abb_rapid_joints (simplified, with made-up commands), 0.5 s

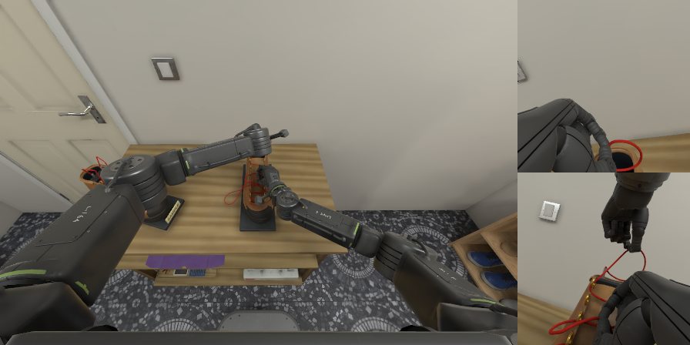R joints 36 24 -70 85 -41 -35 118, 593 5 150, 52 50 -69, 82 -8 56, 0, tips 13 34 90, 16 41 91, 6 38 53, -8 36 47, -18 35 43. L joints 70 12 -85 74 15 -68 108, 678 -12 251, 39 -26 -88, -86 -44 -25, 0, tips 14 -34 90, 17 -41 91, 5 -38 53, -9 -36 47, -18 -35 43. Torso joints 854. Base. Head 0 50. Camera 132 0 719, 64 0 -77, 0 -100 0
T_ROB_R: MoveAbsJ [35.8,24.2,-69.9,85.4,-41.0,-34.7,118.0], v10, fine, tool0;
T_ROB_R: g_MoveTo 0.0;
T_ROB_R: Set_thumb [13.2,34.4,89.6];
T_ROB_R: Set_index [16.4,41.0,91.2];
T_ROB_R: Set_middle [5.6,37.7,53.0];
T_ROB_R: Set_ring [-8.4,36.1,47.0];
T_ROB_R: Set_little [-18.4,34.7,42.8];
T_ROB_L: MoveAbsJ [70.0,11.9,-85.0,74.1,15.3,-67.5,108.5], v10, fine, tool0;
T_ROB_L: g_MoveTo 0.0;
T_ROB_L: Set_thumb [14.5,-34.0,90.2];
T_ROB_L: Set_index [16.6,-40.7,90.9];
T_ROB_L: Set_middle [5.3,-37.7,52.9];
T_ROB_L: Set_ring [-8.8,-35.7,47.2];
T_ROB_L: Set_little [-18.2,-34.7,42.9];
Set_torso [853.6];
Set_base [0.0,0.0,0.0];
Set_head [0.1,50.1];

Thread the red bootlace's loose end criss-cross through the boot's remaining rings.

T_ROB_R: MoveAbsJ [36.1,23.7,-69.8,84.5,-41.0,-34.2,118.1], v10, fine, tool0;
T_ROB_R: Set_thumb [16.1,43.5,85.1];
T_ROB_R: Set_index [18.3,31.6,84.7];
T_ROB_R: Set_middle [5.6,37.7,52.9];
T_ROB_R: Set_ring [-8.5,36.2,46.8];
T_ROB_R: Set_little [-18.1,34.7,42.7];
T_ROB_L: MoveAbsJ [70.3,9.1,-83.4,71.8,9.2,-67.1,113.9], v80, fine, tool0;
T_ROB_L: Set_thumb [16.4,-43.5,84.8];
T_ROB_L: Set_index [18.8,-31.5,84.2];
T_ROB_L: Set_middle [5.3,-37.6,53.2];
T_ROB_L: Set_ring [-9.0,-35.9,47.0];
T_ROB_L: Set_little [-17.9,-34.7,42.9];
Set_base [-0.1,-0.1,0.0];
Set_head [0.0,50.0];
